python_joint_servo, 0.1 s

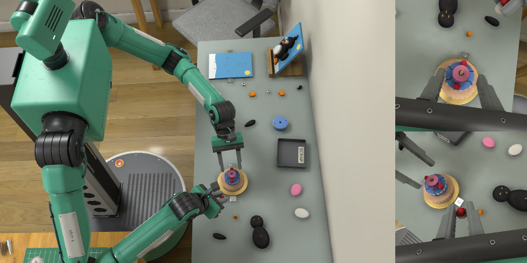R joints 1 48 -13 124 -126 64 -8, 512 -267 142, 50 43 -75, 66 -75 0, 17. L joints 38 11 -57 93 -126 66 -24, 542 -135 102, 9 -65 -75, -99 -14 0, 52. Torso joints 727. Base. Camera 597 -815 1521, -11 50 -86, 99 2 -11
right.servo_j([0.024, 0.835, -0.222, 2.164, -2.198, 1.114, -0.137])
right.gripper.move(0.017)
left.servo_j([0.668, 0.187, -0.997, 1.618, -2.197, 1.155, -0.420])
left.gripper.move(0.052)
torso.move(0.727)
base.move(0.000, 0.000, 0.000)

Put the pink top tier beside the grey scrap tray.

right.servo_j([0.027, 0.834, -0.224, 2.163, -2.200, 1.115, -0.136])
right.gripper.move(0.000)
left.servo_j([0.661, 0.164, -1.011, 1.578, -2.211, 1.128, -0.431])
